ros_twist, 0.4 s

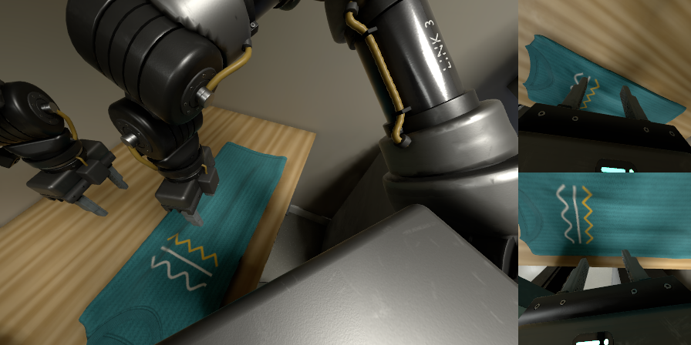R 336 -4 1000, 0 0 -100, 83 -56 0, 60. L 448 178 990, 0 1 -100, 82 -57 0, 59. Base. Head -25 51. Camera 120 -32 1333, 57 -27 -77, -42 -91 0

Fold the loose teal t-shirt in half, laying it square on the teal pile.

right_twist: {linear: {x: 0.000, y: 0.000, z: 0.000}, angular: {x: 0.00, y: 0.00, z: 0.00}}
right_gripper: {position: 0.060}
left_twist: {linear: {x: 0.000, y: 0.000, z: 0.000}, angular: {x: 0.00, y: 0.00, z: 0.00}}
left_gripper: {position: 0.059}
cmd_vel: {linear: {x: 0.000, y: 0.000}, angular: {z: -0.458}}
head: {pan: 0.00, tilt: 0.00}
